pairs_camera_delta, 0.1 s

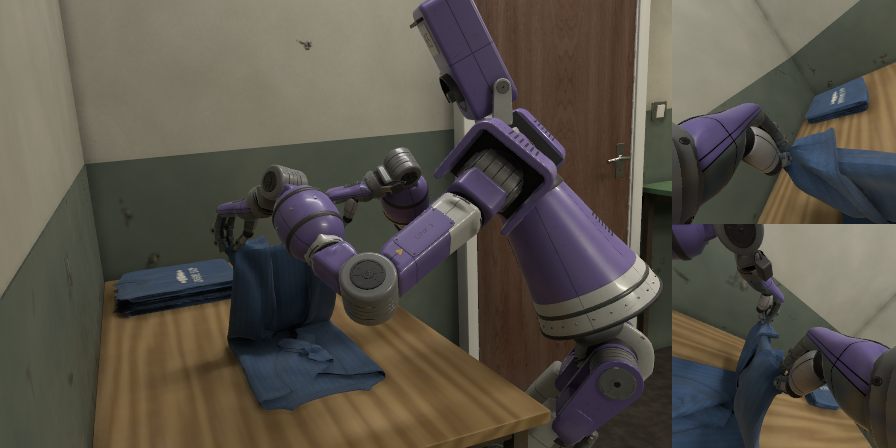R -17 20 1337, -34 91 22, -94 -34 -4, 0, tips 18 42 123, 21 58 126, 4 55 125, -13 50 121. L -220 47 1264, -25 88 41, 78 44 -45, 0, tips 16 -43 122, 20 -58 125, 4 -58 125, -13 -53 122. Base. Camera 1361, -7 -97 -21

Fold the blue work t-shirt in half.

R: position x=+11 y=+17 z=-22 rotation rx=-0.3 ry=-3.5 rz=-2.9 thumb thumb_x=-1 thumb_y=+17 thumb_z=-7 index index_x=-1 index_y=-15 index_z=-6 middle middle_x=+1 middle_y=-5 middle_z=-3 ring ring_x=+0 ring_y=+1 ring_z=+0 | L: position x=+10 y=+17 z=-22 rotation rx=-1.1 ry=-2.0 rz=-2.3 thumb thumb_x=+1 thumb_y=-13 thumb_z=-6 index index_x=+0 index_y=+11 index_z=-4 middle middle_x=+0 middle_y=+6 middle_z=-3 ring ring_x=+0 ring_y=+0 ring_z=+0 | base forward=+0 left=+0 turn_left=+0.0
